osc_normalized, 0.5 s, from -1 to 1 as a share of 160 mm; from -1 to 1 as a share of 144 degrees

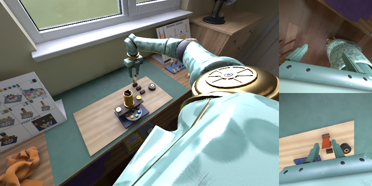R 513 -499 845, 0 0 -100, -27 -96 0, 41. L 243 297 673, 0 0 -100, 0 -100 0, 110. Base. Head -52 49. Camera 130 -62 1327, 40 -52 -76, -79 -61 0

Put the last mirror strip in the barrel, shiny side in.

[0.002, 0.000, -0.001, 0.000, 0.000, 0.000, 0.65, 0.000, 0.000, 0.000, 0.000, 0.000, 0.000, -1.00, 0.000, 0.000, 0.000, 0.000, 0.000]
